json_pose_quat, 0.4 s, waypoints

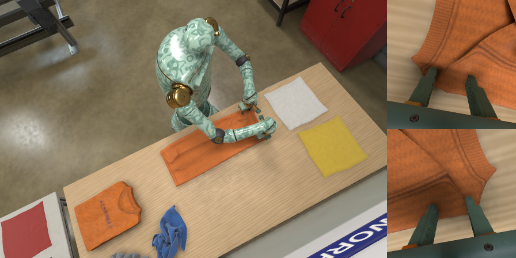R 562 -177 817, 0 -1 -100, 70 71 0, 42. L 419 -25 816, 0 0 -100, -71 -71 0, 44. Base. Camera 419 -709 2189, -20 31 -93, 94 33 -9
{"right": {"position": [0.562, -0.177, 0.817], "rotation": [0.003, 0.380, 0.925, -0.004], "gripper": 0.042}, "left": {"position": [0.419, -0.025, 0.816], "rotation": [0.001, -0.924, 0.383, -0.002], "gripper": 0.044}, "base": [0.000, 0.000, 0.000]}

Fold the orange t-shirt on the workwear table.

{"right": {"position": [0.562, -0.177, 0.815], "rotation": [0.002, 0.380, 0.925, -0.003], "gripper": 0.045}, "left": {"position": [0.419, -0.024, 0.814], "rotation": [0.001, -0.925, 0.379, -0.002], "gripper": 0.043}, "base": [0.000, 0.000, 0.001]}
